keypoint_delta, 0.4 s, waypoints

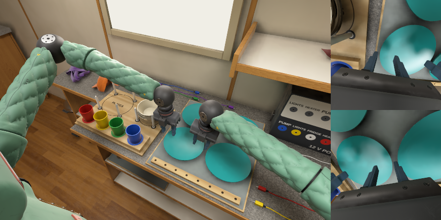R 136 696 506, -8 100 5, 87 9 -48, 44. L -4 696 581, 8 100 -4, 87 -9 -49, 44. Base. Camera 765, -2 69 72, 100 3 0

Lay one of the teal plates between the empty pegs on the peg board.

R497531499 L503531498 B500500500
